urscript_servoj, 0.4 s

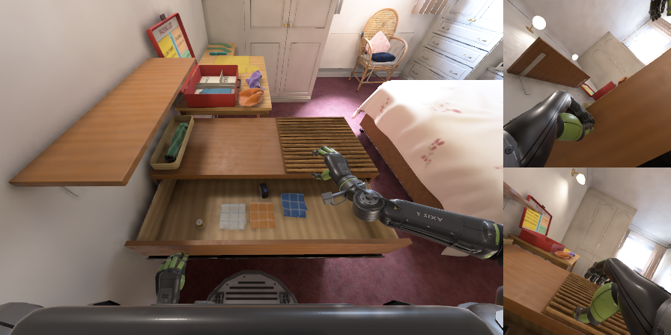R joints 45 71 -80 122 -36 -41 119, 500 -233 843, 64 27 -72, 75 0 66, 60, tips 15 9 125, 21 84 126, 4 85 126, -13 85 121, -28 87 109. L joints -46 14 -9 91 21 55 -11, 235 240 638, 87 0 -50, -50 0 -87, 0, tips 14 -42 125, 21 -51 126, 4 -51 125, -13 -51 122, -27 -53 109. Torso joints 343. Base. Head 0 50. Camera 96 -1 1307, 64 0 -77, 0 -100 0
servoj([0.7867, 1.2402, -1.3885, 2.1268, -0.6364, -0.7226, 2.0778]) # right
rq_move(96) # right
set_thumb([0.015, 0.009, 0.125]) # right
set_index([0.021, 0.084, 0.126]) # right
set_middle([0.004, 0.085, 0.126]) # right
set_ring([-0.013, 0.085, 0.121]) # right
set_little([-0.028, 0.087, 0.109]) # right
servoj([-0.7993, 0.2518, -0.1581, 1.5826, 0.3671, 0.9617, -0.1923]) # left
rq_move(255) # left
set_thumb([0.014, -0.042, 0.125]) # left
set_index([0.021, -0.051, 0.126]) # left
set_middle([0.004, -0.051, 0.125]) # left
set_ring([-0.013, -0.051, 0.122]) # left
set_little([-0.027, -0.053, 0.109]) # left
set_torso([0.343])
set_base([0.000, 0.000, 0.0000])
set_head([-0.0003, 0.8729])

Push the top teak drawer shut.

set_index([0.021, 0.085, 0.126]) # right
set_little([-0.028, 0.086, 0.109]) # right
servoj([-0.7772, 0.2458, -0.1656, 1.5455, 0.3607, 0.9831, -0.1871]) # left
set_thumb([0.014, -0.045, 0.124]) # left
set_index([0.021, -0.050, 0.126]) # left
set_middle([0.004, -0.050, 0.124]) # left
set_little([-0.027, -0.054, 0.109]) # left
set_head([-0.0023, 0.8737])
